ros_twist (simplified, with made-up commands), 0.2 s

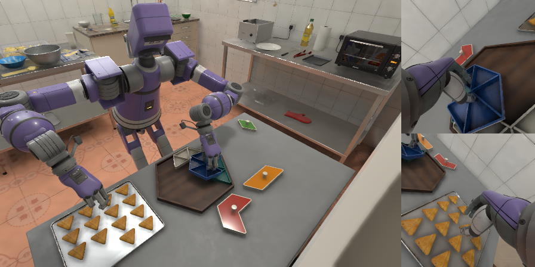R 435 -423 1007, 0 0 -100, 94 33 0, 34, tips 15 22 125, 23 71 125, 6 71 125, -10 40 66. L 505 -2 941, 0 0 -100, -97 22 0, 28, tips 15 -21 124, 23 -61 125, 7 -68 125, -10 -43 56. Base. Camera 949 -449 1602, -58 53 -62, 66 75 2

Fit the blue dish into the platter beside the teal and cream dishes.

right_twist: {linear: {x: 0.000, y: 0.000, z: 0.000}, angular: {x: 0.00, y: 0.00, z: 0.00}}
right_gripper: {position: 0.034}
right_thumb: {thumb_x: 0.000, thumb_y: 0.000, thumb_z: 0.000}
right_index: {index_x: 0.000, index_y: 0.000, index_z: 0.000}
right_middle: {middle_x: 0.000, middle_y: 0.000, middle_z: 0.000}
right_ring: {ring_x: 0.000, ring_y: 0.000, ring_z: 0.000}
left_twist: {linear: {x: -0.038, y: -0.156, z: -0.009}, angular: {x: 0.01, y: -0.01, z: 0.58}}
left_gripper: {position: 0.013}
left_thumb: {thumb_x: 0.000, thumb_y: 0.000, thumb_z: 0.000}
left_index: {index_x: 0.000, index_y: 0.000, index_z: 0.000}
left_middle: {middle_x: 0.000, middle_y: 0.000, middle_z: 0.000}
left_ring: {ring_x: 0.000, ring_y: 0.000, ring_z: 0.000}
cmd_vel: {linear: {x: 0.000, y: 0.000}, angular: {z: 0.00}}
